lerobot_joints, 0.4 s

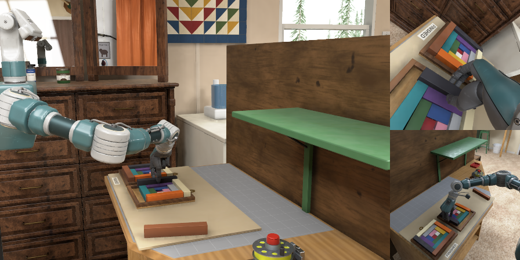R joints 72 41 -82 91 103 -59 -48, 527 -44 55, 0 0 -100, 1 100 0, 22, tips 15 29 125, 24 65 125, 6 66 125, -10 43 57, -22 42 52. Torso joints 659. Base. Camera 198 -1480 517, 31 93 -19, 95 -32 -1
{"j1.pos": 71.9, "j2.pos": 41.2, "j3.pos": -82.1, "j4.pos": 91.1, "j5.pos": 102.9, "j6.pos": -59.4, "j7.pos": -48.4, "grip.pos": 23, "thumb_x.pos": 15.3, "thumb_y.pos": 29.0, "thumb_z.pos": 124.6, "index_x.pos": 24.2, "index_y.pos": 65.5, "index_z.pos": 125.5, "middle_x.pos": 6.2, "middle_y.pos": 65.7, "middle_z.pos": 125.3, "ring_x.pos": -10.3, "ring_y.pos": 43.0, "ring_z.pos": 56.5, "little_x.pos": -22.2, "little_y.pos": 41.9, "little_z.pos": 51.6, "t1.pos": 659.0, "forward.pos": 0.0, "left.pos": 0.0, "turn_left.pos": 0.0}

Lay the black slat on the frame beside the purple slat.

{"j1.pos": 71.2, "j2.pos": 40.7, "j3.pos": -82.1, "j4.pos": 90.0, "j5.pos": 102.7, "j6.pos": -59.1, "j7.pos": -49.2, "grip.pos": 7, "thumb_x.pos": 16.2, "thumb_y.pos": 37.1, "thumb_z.pos": 122.4, "index_x.pos": 23.8, "index_y.pos": 62.0, "index_z.pos": 124.6, "middle_x.pos": 6.0, "middle_y.pos": 62.1, "middle_z.pos": 124.2, "ring_x.pos": -10.3, "ring_y.pos": 42.7, "ring_z.pos": 57.2, "little_x.pos": -21.1, "little_y.pos": 40.9, "little_z.pos": 52.2, "t1.pos": 659.0, "forward.pos": 0.0, "left.pos": 0.0, "turn_left.pos": 0.0}
